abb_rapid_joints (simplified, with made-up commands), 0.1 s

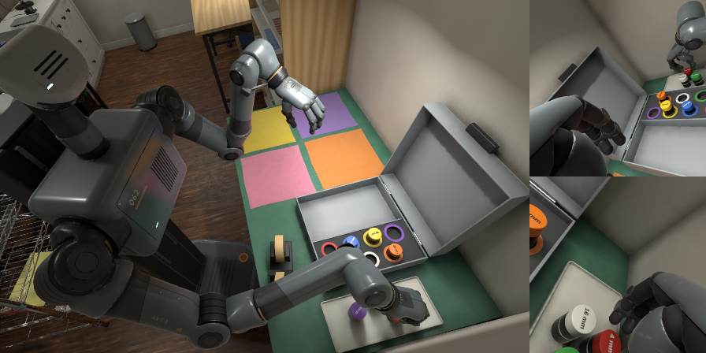R joints 37 12 -22 73 3 -70 21, 713 -164 824, 2 -17 -98, 100 9 0, 38, tips 17 20 123, 26 75 125, 6 75 124, -13 40 65. L joints 19 17 16 144 41 -115 0, 462 257 1059, 16 -7 -98, -89 42 -17, 48, tips 16 -15 123, 26 -79 125, 6 -80 125, -15 -79 121. Torso joints 621. Base. Camera 495 -309 1599, -18 57 -80, 98 13 -13
T_ROB_R: MoveAbsJ [37.0,12.2,-21.7,72.7,3.2,-70.1,21.0], v10, fine, tool0;
T_ROB_R: g_MoveTo 38.5;
T_ROB_R: Set_thumb [17.2,20.2,123.0];
T_ROB_R: Set_index [26.1,75.2,124.6];
T_ROB_R: Set_middle [5.6,75.1,124.3];
T_ROB_R: Set_ring [-13.1,40.3,65.4];
T_ROB_L: MoveAbsJ [18.6,17.1,15.6,144.0,41.3,-115.1,-0.2], v10, fine, tool0;
T_ROB_L: g_MoveTo 48.0;
T_ROB_L: Set_thumb [16.3,-14.8,123.4];
T_ROB_L: Set_index [26.5,-79.1,125.0];
T_ROB_L: Set_middle [5.6,-79.5,124.9];
T_ROB_L: Set_ring [-15.5,-79.4,121.1];
Set_torso [621.4];
Set_base [0.0,0.0,0.0];

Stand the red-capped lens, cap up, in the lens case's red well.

T_ROB_R: MoveAbsJ [36.7,12.0,-22.0,71.5,2.8,-68.5,21.4], v80, fine, tool0;
T_ROB_R: g_MoveTo 41.9;
T_ROB_R: Set_thumb [16.6,17.6,123.6];
T_ROB_R: Set_index [26.2,75.9,124.8];
T_ROB_R: Set_middle [5.6,76.1,125.0];
T_ROB_R: Set_ring [-13.1,39.9,67.1];
T_ROB_L: g_MoveTo 48.4;
T_ROB_L: Set_thumb [16.3,-14.6,123.4];
T_ROB_L: Set_index [26.2,-78.6,125.0];
T_ROB_L: Set_middle [5.6,-78.9,124.9];
T_ROB_L: Set_ring [-15.3,-78.8,121.1];
